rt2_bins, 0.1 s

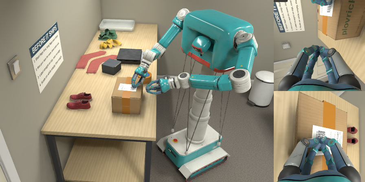R 593 -37 137, 63 22 -74, 34 -94 1, 0, tips 0 -6 123, 5 0 122, 0 6 123, -2 0 120. L 586 113 198, 76 -54 -34, -61 -44 -66, 0, tips 0 6 124, 8 0 125, 0 -6 124, -8 0 124. Base. Camera 1254 1130 997, -42 -72 -56, -87 50 1

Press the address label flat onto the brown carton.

0 128 128 130 128 128 128 255 128 128 128 128 128 128 128 128 128 128 128 128 128 128 128 128 128 128 255 128 128 128 128 128 128 128 128 128 128 128 128 128 128 128
